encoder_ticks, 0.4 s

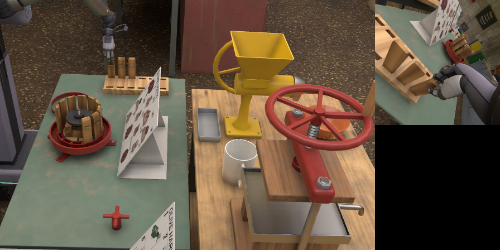R joints 112 -13 24 76 -56 -69 150, 505 -51 135, 0 0 -100, 1 -100 0, 9, tips 12 27 105, 20 48 105, 5 49 105, -8 34 53. Torso joints 828. Base. Camera 756 -2003 1225, 6 79 -60, 100 -3 6
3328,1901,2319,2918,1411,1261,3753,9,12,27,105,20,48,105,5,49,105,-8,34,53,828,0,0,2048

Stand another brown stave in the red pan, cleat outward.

3349,1906,2326,2931,1416,1254,3749,0,13,32,103,20,46,104,5,48,105,-8,34,52,828,0,0,2048
